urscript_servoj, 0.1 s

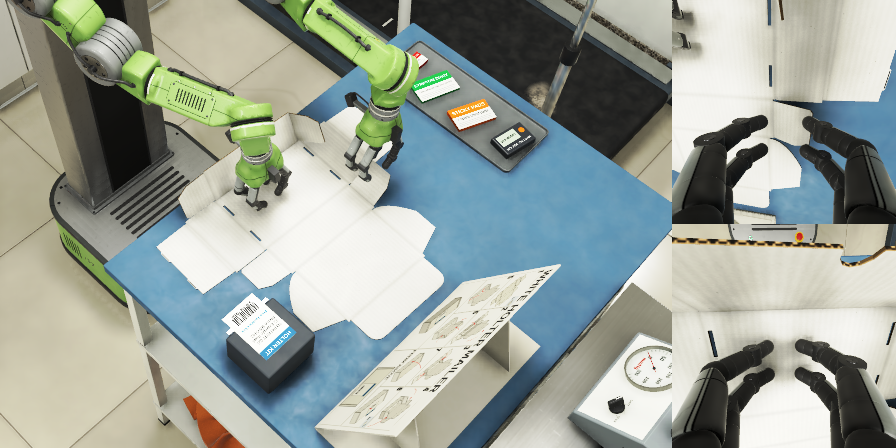R joints -15 2 35 57 43 -113 -36, 510 -53 19, 1 12 -99, 4 99 12, 23, tips 18 -18 146, 18 20 147, -18 20 147, -18 -19 146. L joints -4 37 10 47 44 -111 -52, 641 119 75, 4 -14 -99, 5 99 -14, 37, tips 18 27 147, 18 -26 146, -18 -26 146, -18 27 146. Torso joints 813. Base. Camera 1257 -805 1581, -32 43 -84, 73 68 7
servoj([-0.2601, 0.0389, 0.6173, 0.9918, 0.7572, -1.9645, -0.6203]) # right
rq_move(209) # right
set_thumb([0.018, -0.018, 0.146]) # right
set_index([0.018, 0.020, 0.147]) # right
set_middle([-0.018, 0.020, 0.147]) # right
set_ring([-0.018, -0.019, 0.146]) # right
servoj([-0.0781, 0.6537, 0.1666, 0.8174, 0.7687, -1.9431, -0.9037]) # left
rq_move(179) # left
set_thumb([0.018, 0.027, 0.147]) # left
set_index([0.018, -0.026, 0.146]) # left
set_middle([-0.018, -0.026, 0.146]) # left
set_ring([-0.018, 0.027, 0.146]) # left
set_torso([0.813])
set_base([0.000, 0.000, 0.0000])

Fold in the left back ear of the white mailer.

servoj([-0.2504, 0.0503, 0.5750, 0.9752, 0.7463, -1.9060, -0.6667]) # right
rq_move(190) # right
set_thumb([0.018, -0.028, 0.149]) # right
set_index([0.018, 0.021, 0.147]) # right
set_ring([-0.018, -0.031, 0.150]) # right
servoj([0.0544, 0.8212, 0.0211, 0.6110, 0.9068, -1.8019, -1.1403]) # left
rq_move(175) # left
set_thumb([0.018, 0.028, 0.147]) # left
set_index([0.018, -0.028, 0.147]) # left
set_middle([-0.018, -0.028, 0.147]) # left
set_torso([0.812])
set_base([0.000, 0.000, 0.0005])
